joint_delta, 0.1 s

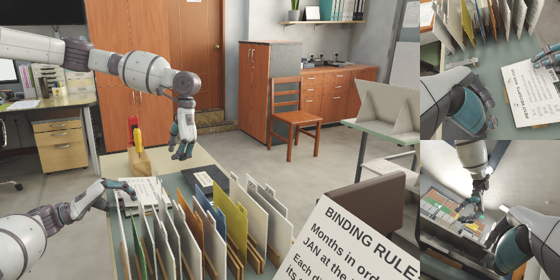R joints 42 9 -100 89 -73 -78 109, 503 266 841, 85 30 -43, 42 11 90, 11, tips 21 41 153, 32 72 154, 9 73 154. L joints 77 58 -80 79 93 -78 -32, 637 441 931, -43 29 -86, -47 73 49, 18, tips 21 -39 153, 30 -77 154, 6 -77 155. Torso joints 559. Base. Camera 751 -589 1351, 2 94 -34, 100 -2 -2

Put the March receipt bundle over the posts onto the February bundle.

R505507500514514514484504t500498500i500502500m500501500 Lt500501500i500500500m500499500 B500500500
